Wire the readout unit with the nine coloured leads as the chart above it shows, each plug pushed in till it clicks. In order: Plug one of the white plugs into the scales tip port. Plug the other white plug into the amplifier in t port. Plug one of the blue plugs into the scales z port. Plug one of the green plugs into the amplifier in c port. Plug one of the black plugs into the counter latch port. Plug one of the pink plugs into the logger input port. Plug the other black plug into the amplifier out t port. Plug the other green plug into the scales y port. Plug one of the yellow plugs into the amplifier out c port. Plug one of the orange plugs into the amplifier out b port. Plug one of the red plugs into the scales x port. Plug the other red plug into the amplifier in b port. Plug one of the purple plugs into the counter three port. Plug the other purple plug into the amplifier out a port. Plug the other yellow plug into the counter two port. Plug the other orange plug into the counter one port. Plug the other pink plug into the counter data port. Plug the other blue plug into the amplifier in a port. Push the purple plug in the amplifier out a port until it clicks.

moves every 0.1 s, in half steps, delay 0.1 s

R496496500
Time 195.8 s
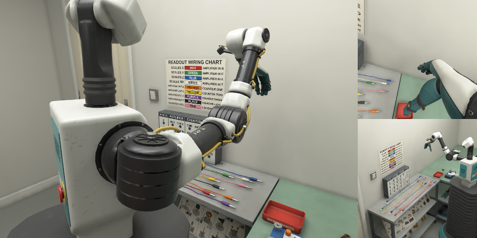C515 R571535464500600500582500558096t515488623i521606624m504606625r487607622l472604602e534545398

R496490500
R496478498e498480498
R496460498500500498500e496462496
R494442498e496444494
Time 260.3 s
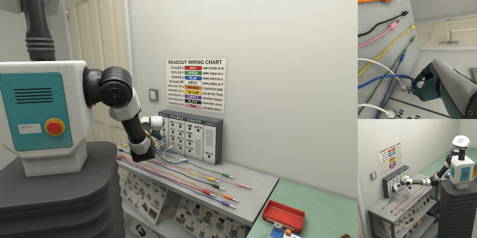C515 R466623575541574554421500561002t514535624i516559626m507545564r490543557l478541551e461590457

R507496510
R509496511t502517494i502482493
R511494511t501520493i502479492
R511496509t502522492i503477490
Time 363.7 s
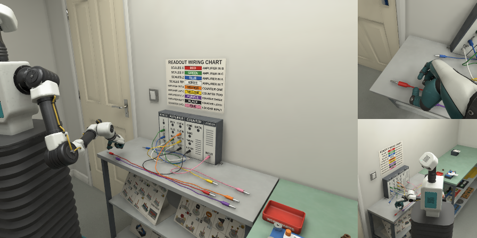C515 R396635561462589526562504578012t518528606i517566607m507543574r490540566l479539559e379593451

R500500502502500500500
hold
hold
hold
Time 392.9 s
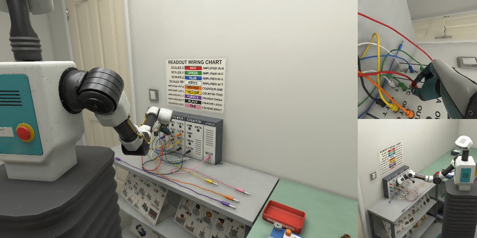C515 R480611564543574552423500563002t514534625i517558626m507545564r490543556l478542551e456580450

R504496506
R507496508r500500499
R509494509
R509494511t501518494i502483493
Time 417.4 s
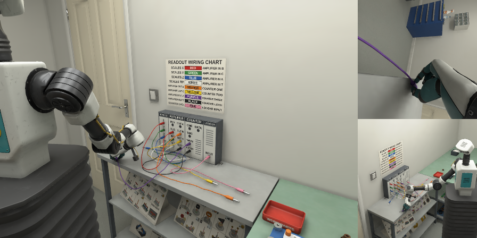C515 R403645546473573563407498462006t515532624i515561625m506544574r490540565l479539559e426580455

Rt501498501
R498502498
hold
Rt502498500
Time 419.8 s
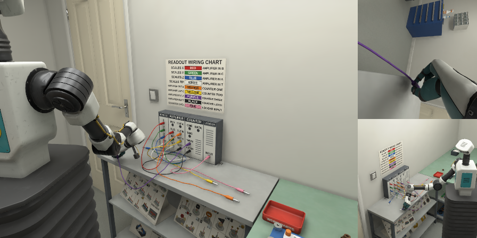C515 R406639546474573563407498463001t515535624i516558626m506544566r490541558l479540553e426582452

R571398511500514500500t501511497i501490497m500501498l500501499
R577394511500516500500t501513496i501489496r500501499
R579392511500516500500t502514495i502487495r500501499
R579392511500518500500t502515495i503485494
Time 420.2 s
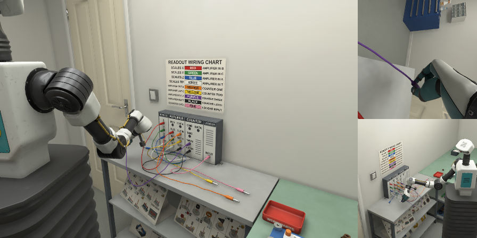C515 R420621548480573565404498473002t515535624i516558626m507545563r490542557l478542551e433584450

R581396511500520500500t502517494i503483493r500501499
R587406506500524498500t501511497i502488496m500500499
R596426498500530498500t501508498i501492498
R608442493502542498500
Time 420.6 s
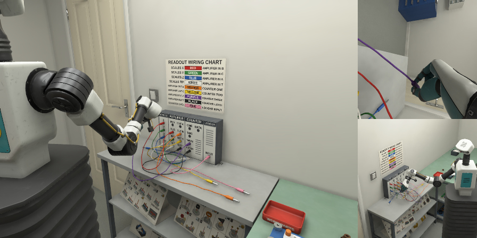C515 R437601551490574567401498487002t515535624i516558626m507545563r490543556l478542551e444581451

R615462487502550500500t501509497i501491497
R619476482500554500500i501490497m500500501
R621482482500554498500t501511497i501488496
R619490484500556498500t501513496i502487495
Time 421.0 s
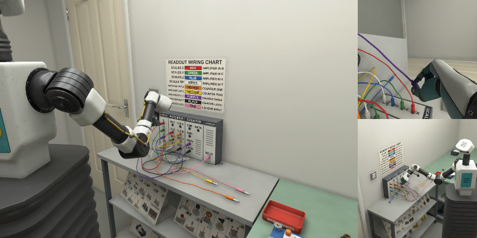C515 R461592549512574567402499519002t515535624i516558626m507545563r490543556l478542551e457581444

R604502493502552498500t502514496i503485495
R586520504502544498500t502516495i503484494m500500499
R561532516500532498500t502518494i503483493
R542534525500522498500i502482493
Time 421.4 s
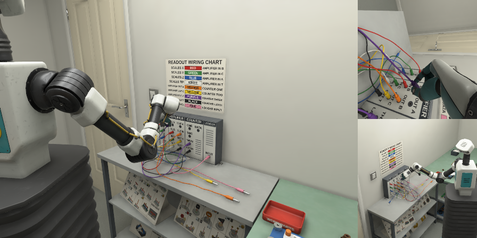C515 R484593547535574558414499552002t515535624i517558626m507545563r490543556l478542551e463581439

R520526523
R505510512500504498500t502517494
Rt502515495i503485495
Rt501510497i502490497
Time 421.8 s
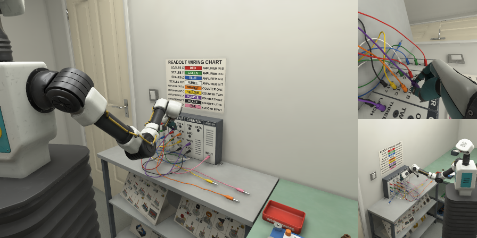C515 R491599551541574554420500560002t515535624i516558626m507545562r490543556l478542551e462580442

Rt501508498i501492498
R498498498i501491497m500500501
hold
hold
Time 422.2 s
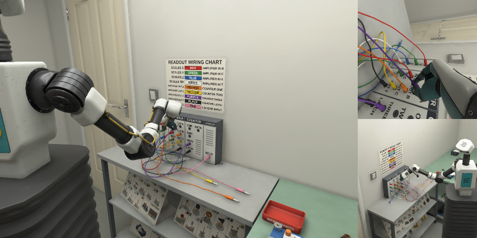C515 R490599551541574554420500560003t515535624i516559626m507545562r490543556l478542551e461580442

R498496500
hold
hold
hold
R500498502490502507500
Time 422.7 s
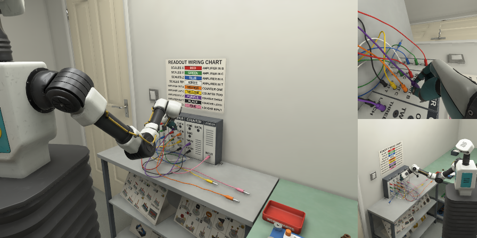C515 R491599552541574554420500560003t515534625i516558626m507545563r490543556l478542551e461580442

R503498508481504515500
R503494512479504517500t501510497
R503496512481504515500t501509497i501492497
R505496510487502511500
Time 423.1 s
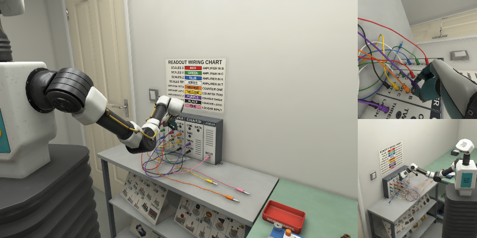C515 R491600553536581546421500562003t515534625i516558626m507545563r490543556l478542551e462575448

R507494508490502507500r500500501
R507494508
R505496508
hold
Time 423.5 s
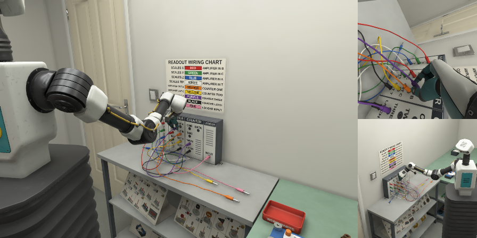C515 R493600555532587539422500563002t515535624i516559626m507545563r490543557l478542551e462569454

R500496500
hold
hold
hold
hold
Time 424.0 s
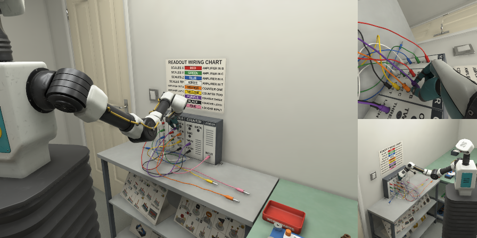C515 R493600556532586539422500563002t515535624i516559626m507545563r490543557l478542551e462568455

R496494498
hold
hold
hold
R500496500502498498500
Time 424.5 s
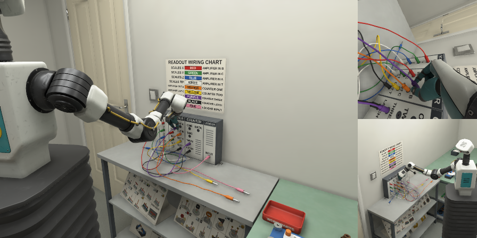C515 R493600556532586539422500563002t515535624i516559626m507545563r490543557l478542551e462568455

R504496502504496498500t501512496i502487496
R506496506t501513496i502486496r499500499
R508496507
Rt501515495i502485494
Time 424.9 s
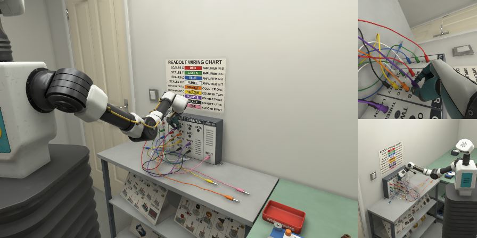C515 R494600557532586541421500562002t515535624i516558626m507545563r490543556l478542551e462567455

Rt501518494i503482493
Rt502520492i504480491
Rt502523491i504478490m500500499
Rt502526489i504475488
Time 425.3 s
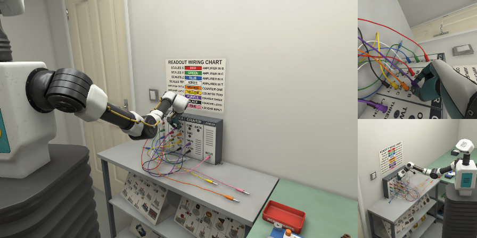C515 R495600557532586541421500562002t516535624i518558626m507545563r489542556l478542551e462566456

Rt501523491i501478490r500501499
Rt502525490i502475489
Rt502528488i502473487
hold
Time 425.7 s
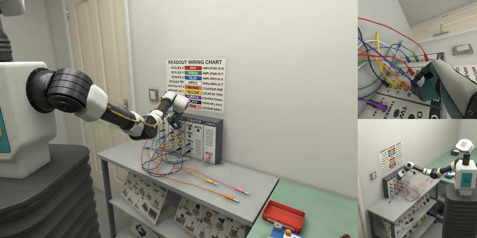C515 R495600557532586541421500562001t516536624i518558626m507545562r490543556l478542551e462566456

Rt503527488
hold
Rt502520493i503480492
Rt501506498i501494498
Rt500499500i500501500
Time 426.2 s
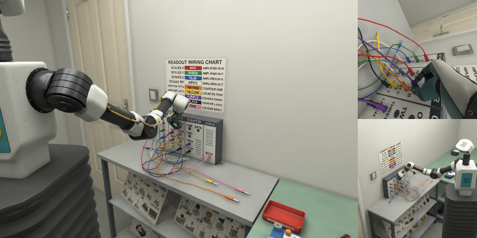C515 R495600557532586541421500562001t515536624i517558626m507545562r490543556l478542551e462566456

Rt500497500i499503500
Rt499496500i499503500
hold
Ri500502500m500500501r500500501
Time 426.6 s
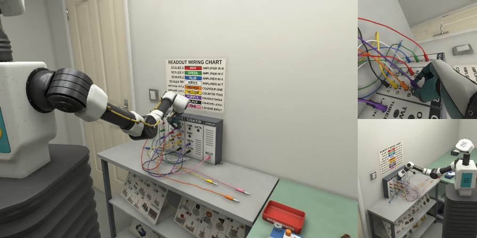C515 R495600557532585541421500562007t515532624i516562626m507545562r490543556l478542551e462566456

Ri499501499m500500502r500499502l500500503
R496496496502500498500m500499507r500498506l500499503
R494496494508500493500m500499505r500499503l501498506
R491498491513500489500m499499507r500498506l501499503
R489500489517500487500m499501504r500499505l500500503
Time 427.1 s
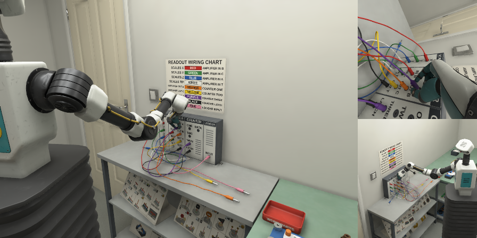C515 R495599557533584543421500562008t515531624i515563625m507544568r490541560l478540555e462568455

R491498489515500487500i500499500l500500502
R493498492511498491500m500500502
Rm500500502r500500501
R498496498500500500500l501500501
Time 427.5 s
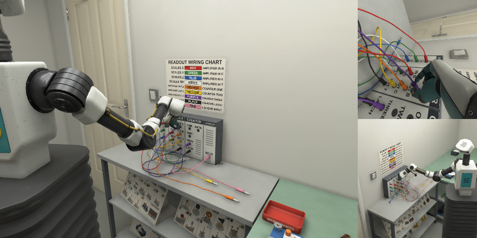C515 R494599556540577551421500561008t515531624i515563625m506545572r490540565l478540558e461575448

Rm500500502
Rl500499501
Rm500499501l500499501
R498498498t500504500i500496500
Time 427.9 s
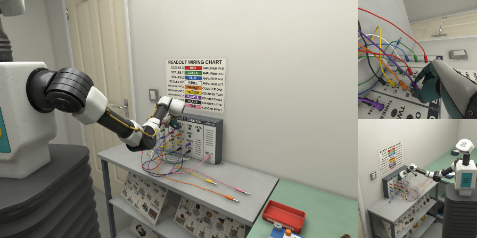C515 R494599556540577551421500561007t515531624i515563625m506544574r490540566l478539559e461575448

R498500498
R500500502t500504500i500496500
R502498506t501500500i500499500
R507496510t502510497i502489496m500500498r500500499l501500499
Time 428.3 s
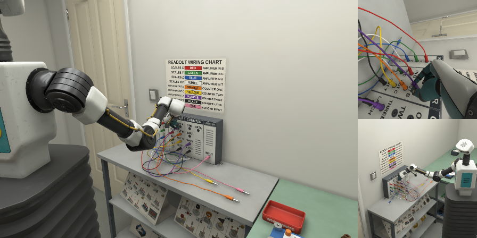C515 R494600556540577551421500561003t515534624i515560626m506543574r490540566l478539560e461575449

R507496510t502520492i504479491m500500497r500500497l501500497
R507494510t502527488i505474487m500500497
R509494509i504475489m500500497r500500497l501500497
R511494511i504475488m500500497r500500497l501501497
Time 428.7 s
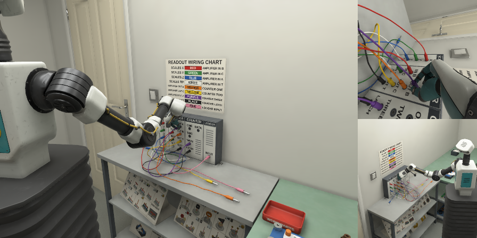C515 R495600558539577550421500561000t517536624i517558625m506543571r490540563l479539557e461572451

R515496517t501525489m500500497
R515496519m500500497r500500497l500500498
Rt501525489m500500497r500501497l500500498
R511498511
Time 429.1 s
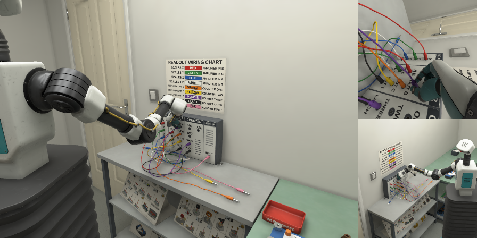C515 R496600560539577551421500561000t518536624i516558625m506544568r490540560l479540554e462570453

Rm500500497r500501498l500501498
hold
hold
R500496500m500501498r500501499l500501499
R494494494
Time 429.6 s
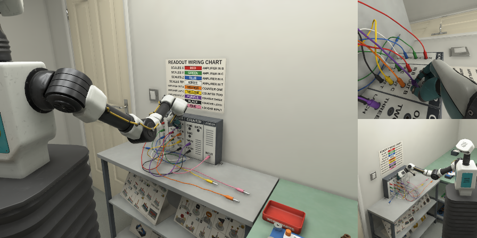C515 R497600560539577551421500561000t518536624i516558625m506544565r490541557l479541552e462569454

R492496493
R493496492r499501499
hold
hold
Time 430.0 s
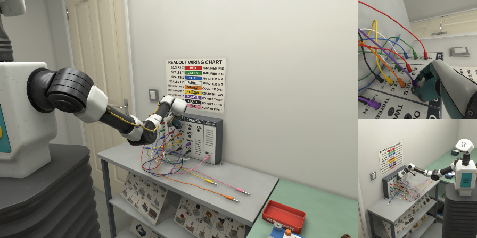C515 R497600560540577551421500561001t516536624i516558625m506545563r490542557l478541551e462571453

hold
Rt502515495i503486495
R494494494t500501500i500499500
Rt500498500i499502500
R493492492t500496500i499504500
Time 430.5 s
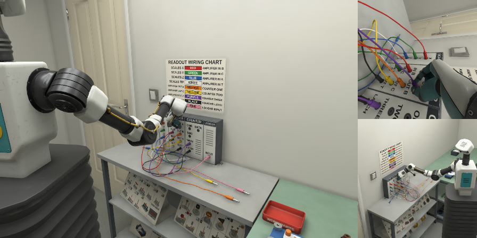C515 R497600560540576551421500561002t516535624i517559625m506545563r490542556l478541551e462571452

R491484491
R489474485i500503500
R480462475t500497500m500499504r500500503l500500502
R476450463500502500500i500502500r500499504l500499503
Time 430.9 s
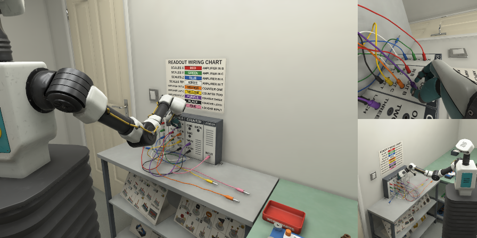C515 R495598558540577551421500561008t516531624i516563625m506545563r490542556l478541551e462572451

R476446445500508500500m500498505r501497504l501498506
R486450433500518500500m500500506r500499505
R503466426502532498500r500499505l500500503
R525482422502544498500i499500500m500501504r500500504l500500502
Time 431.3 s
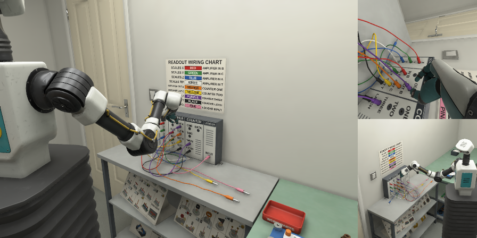C515 R491588548543576548425500566010t515529624i516565625m507543569r490540561l479539556e463578443

R543496421500552498500l500500502
R551502421500556498500m500500502r500500502
R555506420500560498500m500500502r500500501
R553506422502560498500
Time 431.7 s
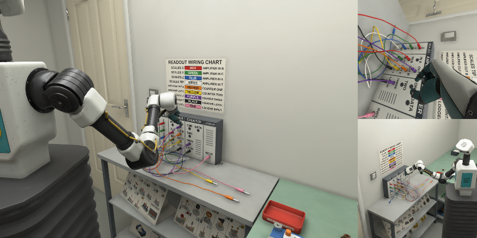C515 R500587532557575532451500587011t515529624i515565625m507543573r490540565l478540559e465585430

R555504422502560496500
R557504422500560496500
R557504422500560498500
R557506422500560498500
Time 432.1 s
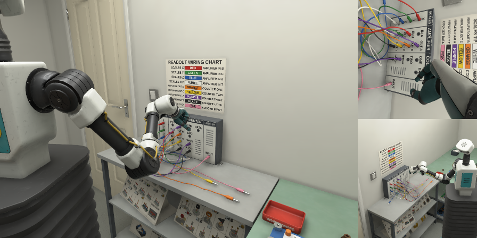C515 R512588516566575507490500599011t515529624i515565625m507543574r490540566l478540559e467588421

R555510424500556496500
R554516430500552496500
R546530439500546498500
R535548452500538498500
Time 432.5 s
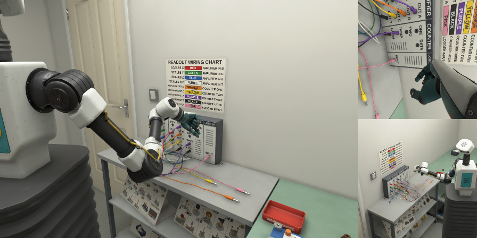C515 R523591500565574482528499596011t515529624i515565625m507543574r490540566l478540559e471587415

R524566464498526498500
R516578475498518498500
R513584481500516498500
R513586481500514498500
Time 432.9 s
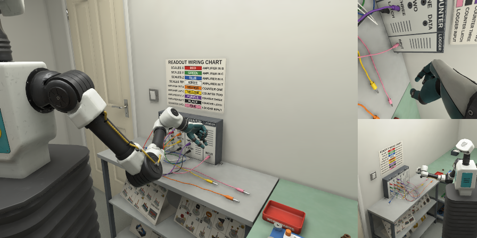C515 R529603491560573469547499588011t515529624i515565625m507543574r490540566l478540559e469589412

R513586481500514500500
R513586479500514500500
R513586481502514500500
R511582483500512498500
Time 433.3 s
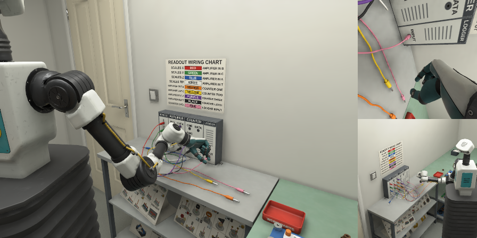C515 R532621487557573462556499583011t515529624i515565625m507543574r490540566l478540559e465592411

R507550490
R502518496
R498498498502500500500
hold
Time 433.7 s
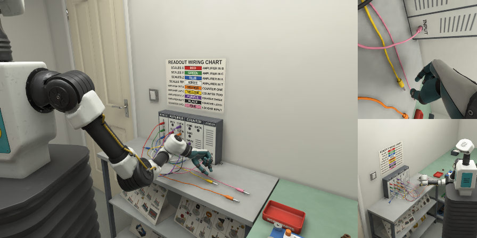C515 R534633485555573459561498579011t515529624i515565625m507543574r490540566l478540559e462593412

hold
R500522500500504500500t500502500i501497500
R500546502500508500500t501511498i502488497m500500498r500500498l501500499
R498552502500508500500t500505499i501494499m499500500r500500499l501500500
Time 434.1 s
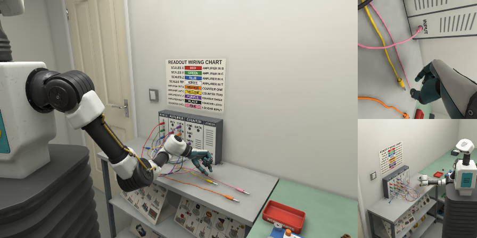C515 R534634485555573459561498579010t515529624i515565625m507543574r490540566l478540559e462593412

R498538502500504500500t499498501i499503501r500500501
R498526500500502500500m500500501r500500501
R498518498i499505501
R498508500
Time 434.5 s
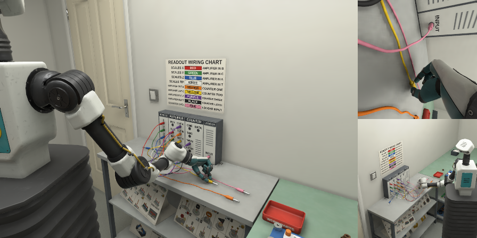C515 R534644485553573457565499576007t515531624i515562625m506544574r490540566l479540559e459593416

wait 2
Rt502500500
hold
Rt501506500i500495500
hold
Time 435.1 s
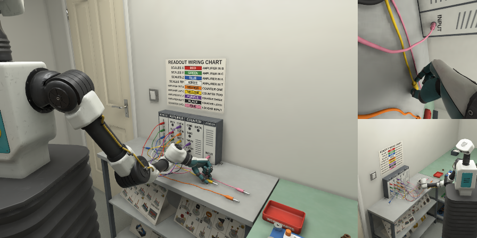C515 R534645485553573457565498576009t514530624i515564625m506544574r490540566l479540559e459593417

hold
Rt501506500i501493500
Rt501503499i501495499
Rt502509497i502490496m500500498r500500498l500500499
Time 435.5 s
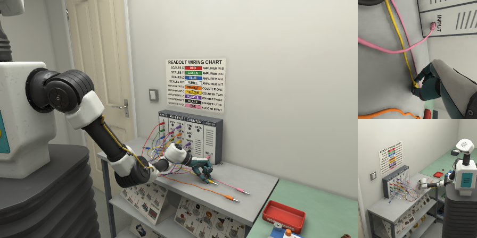C515 R534645485553573457565498576002t514535625i515560627m506544574r490540566l479540559e459593417

Rt502516494i503484493m500500497r500500497l500500497
Rt502518493i503482493m500500497r500500497
R498500498m500500497r500500497
Rm500500497r500500497l501500498
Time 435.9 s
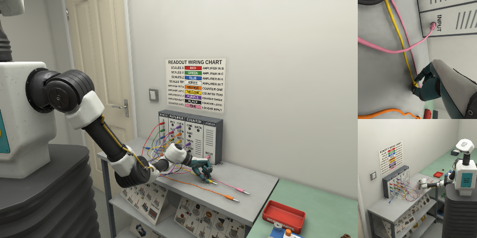C515 R534645485553573457565498576000t514536624i516559625m507544571r490540563l479540557e459593417

R498492498t502516494m500500497r500500497l501501498
R498480500m500500497r500500497l500501498
R495458508500496500500t502514496i503485495m500500497r500501497l500500498
R485438521500490500500t502509498i502490497m500500497l500500498
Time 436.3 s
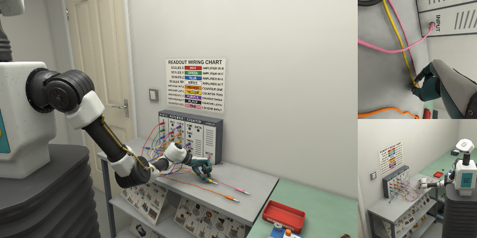C515 R534643485553573457565498576001t514536624i516559625m507544568r490540560l479540554e459593416

R474416536500482500500t501507498i501492498m500500497r500501498l500501498
R467398550500474500500
R462384563500470500500m500501498r499501499
R458380567500468500500t502508497r499502499
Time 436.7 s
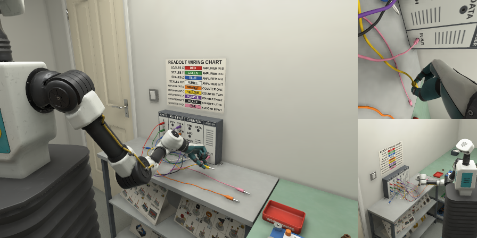C515 R529626494558573465553498585002t514535624i516559626m507544564r490541557l478541552e460593415

R456384567500466500500
R458394563498462500500
R458412559498458500500
R457436553500450500500t501509498i501491497
